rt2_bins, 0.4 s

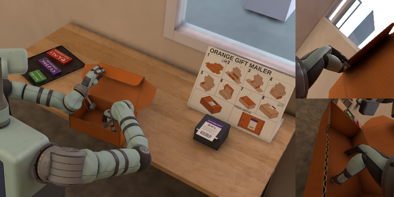R 557 -28 13, 2 2 -100, 46 89 3, 81, tips 13 -9 102, 18 88 105, 4 90 105. L 658 83 196, 97 -3 -23, -23 2 -97, 0, tips 14 -37 103, 18 -47 106, 3 -49 106. Base. Camera -512 -821 1323, 66 38 -65, 54 -84 6

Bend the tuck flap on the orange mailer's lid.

0 128 128 128 128 128 128 33 128 128 128 128 128 128 128 128 128 111 126 147 127 146 128 255 124 155 146 130 104 142 126 113 135 128 128 128
